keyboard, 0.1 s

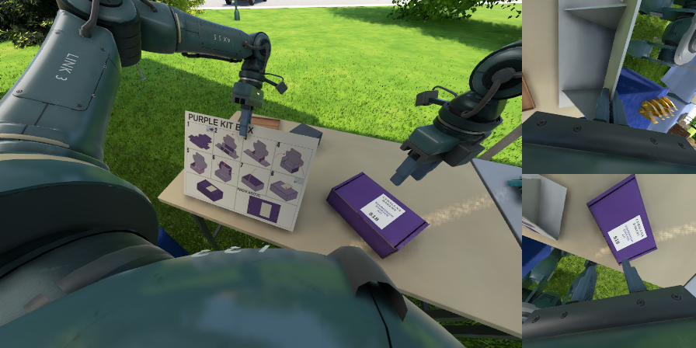R 318 286 244, 0 100 0, 96 0 27, 44. L -50 304 432, -17 87 -46, -31 -49 -81, 3. Base. Head 26 49. Camera 560, 0 75 66, 100 0 0

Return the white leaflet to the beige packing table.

L> f2
